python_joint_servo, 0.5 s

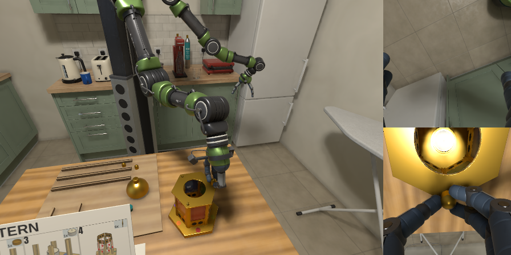R joints 35 24 77 -11 -66 -159, 550 -567 1028, -3 7 -100, -59 81 8, 6, tips 0 -14 144, 12 11 146, -12 9 146. L joints 18 37 41 -13 -116 -19, 568 399 953, 0 0 -100, -100 0 0, 126, tips 0 75 145, 12 -74 147, -12 -74 147. Torso joints 821. Base. Camera 601 -964 1484, -26 80 -54, 95 31 1
right.servo_j([0.613, 0.411, 1.336, -0.195, -1.152, -2.780])
right.gripper.move(0.006)
right.move_thumb(0.000, -0.014, 0.144)
right.move_index(0.012, 0.011, 0.146)
right.move_middle(-0.012, 0.009, 0.146)
left.servo_j([0.310, 0.649, 0.708, -0.221, -2.020, -0.339])
left.gripper.move(0.126)
left.move_thumb(0.000, 0.075, 0.145)
left.move_index(0.012, -0.074, 0.147)
left.move_middle(-0.012, -0.074, 0.147)
torso.move(0.821)
base.move(0.000, 0.000, 0.000)

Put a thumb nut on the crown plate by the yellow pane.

right.servo_j([0.560, 0.471, 1.227, -0.539, -1.381, -2.049])
right.gripper.move(0.000)
right.move_thumb(0.000, 0.001, 0.138)
right.move_index(0.012, -0.002, 0.140)
right.move_middle(-0.012, -0.004, 0.140)
